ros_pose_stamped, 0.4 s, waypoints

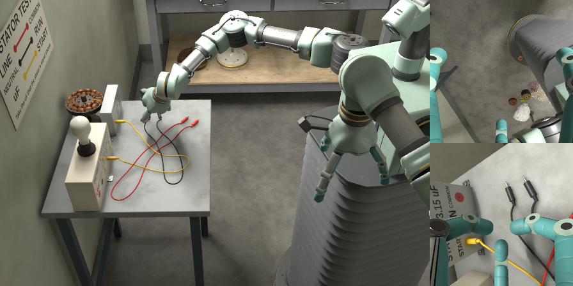R 600 -521 76, 26 -56 -79, -29 73 -62, 24, tips 0 -20 133, 17 10 133, -17 10 132. L 307 229 426, 0 0 -100, 0 -100 0, 142, tips 0 82 147, 71 -41 147, -71 -41 147. Base. Camera 737 810 1160, -20 -70 -69, -96 29 -2
right_pose: {position: {x: 0.5997, y: -0.5209, z: 0.0759}, orientation: {x: -0.182, y: 0.927, z: -0.318, w: 0.077}}
right_gripper: {position: 0.0237}
right_thumb: {thumb_x: 0.0000, thumb_y: -0.0200, thumb_z: 0.1326}
right_index: {index_x: 0.0175, index_y: 0.0104, index_z: 0.1326}
right_middle: {middle_x: -0.0166, middle_y: 0.0096, middle_z: 0.1323}
left_pose: {position: {x: 0.3068, y: 0.2288, z: 0.4261}, orientation: {x: 1.000, y: 0.000, z: -0.001, w: 0.000}}
left_gripper: {position: 0.1421}
left_thumb: {thumb_x: 0.0000, thumb_y: 0.0820, thumb_z: 0.1466}
left_index: {index_x: 0.0711, index_y: -0.0411, index_z: 0.1465}
left_middle: {middle_x: -0.0711, middle_y: -0.0410, middle_z: 0.1465}
base: {forward: 0.0000, left: 0.0000, turn_left: 0.000}

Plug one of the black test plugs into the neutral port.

right_pose: {position: {x: 0.5977, y: -0.5562, z: 0.0333}, orientation: {x: 0.034, y: 0.953, z: -0.301, w: -0.010}}
right_gripper: {position: 0.0238}
right_thumb: {thumb_x: 0.0000, thumb_y: -0.0201, thumb_z: 0.1326}
right_index: {index_x: 0.0175, index_y: 0.0105, index_z: 0.1326}
right_middle: {middle_x: -0.0167, middle_y: 0.0096, middle_z: 0.1323}
left_pose: {position: {x: 0.3071, y: 0.2286, z: 0.4259}, orientation: {x: 1.000, y: 0.000, z: -0.001, w: 0.000}}
